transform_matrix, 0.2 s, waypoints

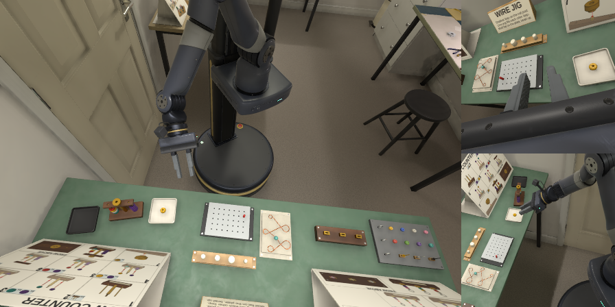R 356 -441 170, 78 -21 -59, -38 -91 -18, 29. Camera 680 -506 802, -43 30 -85, 50 86 6
matrix: 0.497 -0.376 0.782 0.356 -0.359 -0.910 -0.209 -0.441 0.790 -0.177 -0.587 0.170; gripper: 0.029

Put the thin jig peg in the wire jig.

matrix: 0.553 -0.326 0.767 0.405 -0.311 -0.934 -0.174 -0.453 0.773 -0.143 -0.618 0.150
